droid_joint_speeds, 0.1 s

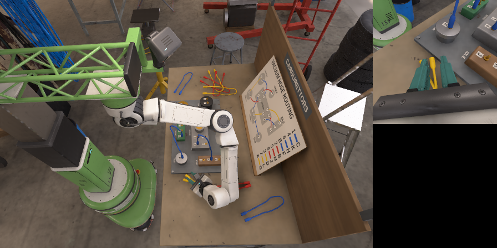R joints -7 75 128 86 -105 -99 -46, 549 -122 54, -52 63 -58, 65 73 22, 25. Torso joints 483. Base. Camera 592 -495 1125, -5 55 -84, 100 0 -7

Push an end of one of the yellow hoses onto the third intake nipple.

[0.18, 0.23, 0.22, 0.35, 0.11, 0.30, -0.79, 0.77, -0.007, 0.000, 0.000, 0.00]
